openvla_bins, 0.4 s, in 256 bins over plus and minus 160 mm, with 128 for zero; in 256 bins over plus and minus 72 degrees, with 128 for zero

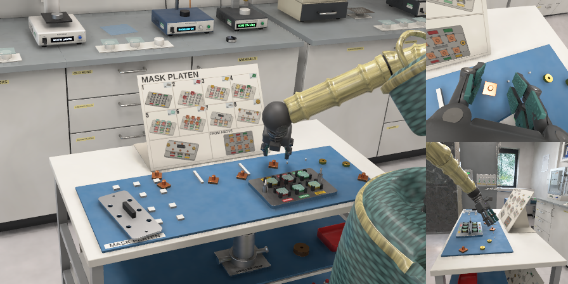R 203 21 1922, 9 40 91, 97 15 -17, 54. Camera 963, 6 -89 -46

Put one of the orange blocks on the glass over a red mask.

125 131 133 128 124 126 124
